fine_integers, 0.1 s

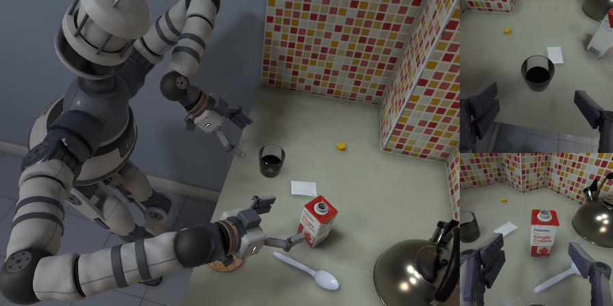R 572 -200 987, 61 66 -44, 76 -65 6, 91. L 431 25 972, 70 12 -70, 16 -99 -2, 104. Camera 567 -591 1639, -18 63 -75, 96 27 0
57192,-20026,98691,-21460,-10321,-13725,9070,43062,2466,97196,-28188,-2141,-11834,10398

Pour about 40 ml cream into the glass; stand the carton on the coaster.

60022,-19024,95591,-21270,-9891,-13572,9080,43910,2392,94896,-27580,-2318,-13229,10398
